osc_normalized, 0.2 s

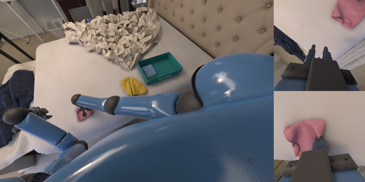R 504 244 15, 8 12 -99, 9 -99 -11, 3. L 499 448 181, 34 15 -93, -88 -31 -37, 28. Base. Camera 87 -30 809, 42 -21 -88, -45 -89 0

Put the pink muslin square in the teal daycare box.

[0.000, 0.002, 0.017, 0.000, 0.000, 0.000, 1.00, 0.000, 0.000, 0.000, 0.000, 0.000, 0.000, 0.39, 0.000, 0.000, 0.000]
